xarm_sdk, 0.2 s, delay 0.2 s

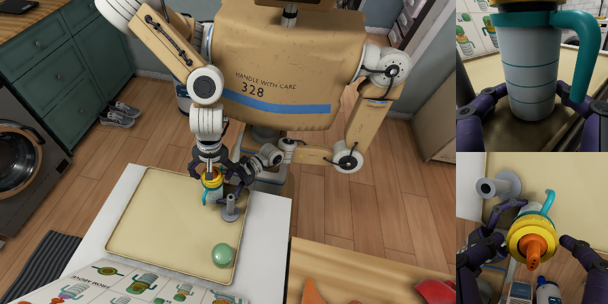R 348 -126 133, -1 0 -100, 22 -98 0, 70, tips 0 -44 145, 0 43 146. L 345 -124 31, 73 -67 -13, -68 -74 0, 52, tips 0 35 146, 0 -34 146. Base. Camera 686 -4 722, -59 -13 -80, -24 97 1
right.set_servo_cartesian([348.3, -126.3, 133.3, -179.7, 0.3, 12.5])
right.set_gripper_position(474)
right.move_thumb(0.0, -43.8, 145.5)
right.move_index(0.0, 43.1, 146.2)
left.set_servo_cartesian([345.4, -124.0, 30.6, 177.9, -82.7, -40.4])
left.set_gripper_position(354)
left.move_thumb(0.0, 34.7, 145.7)
left.move_index(0.0, -34.4, 146.1)
base.move(0.0, 0.0, 0.0)

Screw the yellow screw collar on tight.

right.set_servo_cartesian([348.8, -126.3, 132.8, -179.9, 0.2, 15.3])
right.set_gripper_position(406)
right.move_thumb(0.0, -37.8, 145.5)
right.move_index(0.0, 38.1, 146.2)
left.set_servo_cartesian([345.7, -124.2, 30.6, 178.0, -82.6, -40.6])
left.set_gripper_position(253)
left.move_thumb(0.0, 11.6, 139.8)
left.move_index(0.0, -1.9, 136.4)
base.move(0.0, 0.1, 0.0)
